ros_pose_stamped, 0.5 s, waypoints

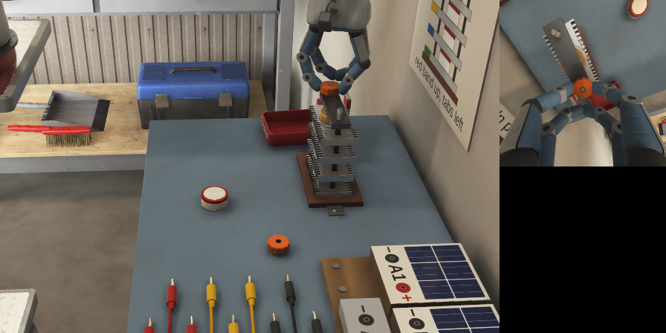R 836 -134 1001, 1 0 -100, -92 39 -1, 22, tips 19 -18 146, 18 19 146, -18 5 140, -18 -4 141. Camera 630 -1082 1455, 7 84 -54, 100 -7 1
pose: {position: {x: 0.8356, y: -0.1336, z: 1.0014}, orientation: {x: -0.551, y: 0.834, z: -0.002, w: 0.004}}
gripper: {position: 0.0216}
thumb: {thumb_x: 0.0188, thumb_y: -0.0184, thumb_z: 0.1460}
index: {index_x: 0.0184, index_y: 0.0192, index_z: 0.1462}
middle: {middle_x: -0.0184, middle_y: 0.0050, middle_z: 0.1405}
ring: {ring_x: -0.0184, ring_y: -0.0043, ring_z: 0.1407}

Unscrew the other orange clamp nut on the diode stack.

pose: {position: {x: 0.8359, y: -0.1330, z: 1.0008}, orientation: {x: -0.532, y: 0.847, z: -0.003, w: 0.004}}
gripper: {position: 0.0252}
thumb: {thumb_x: 0.0191, thumb_y: -0.0207, thumb_z: 0.1454}
index: {index_x: 0.0184, index_y: 0.0205, index_z: 0.1464}
middle: {middle_x: -0.0184, middle_y: 0.0068, middle_z: 0.1405}
ring: {ring_x: -0.0184, ring_y: -0.0055, ring_z: 0.1410}
